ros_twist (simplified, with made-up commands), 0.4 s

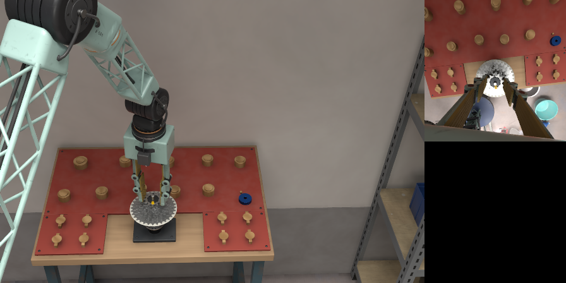R 628 -338 156, 0 0 -100, -26 -97 0, 51. Base. Camera -513 -428 1343, 76 -5 -65, -4 -100 3

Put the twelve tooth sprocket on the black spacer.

twist: {linear: {x: 0.000, y: 0.000, z: -0.002}, angular: {x: 0.00, y: 0.00, z: 0.00}}
gripper: {position: 0.065}
cmd_vel: {linear: {x: 0.000, y: 0.000}, angular: {z: 0.000}}
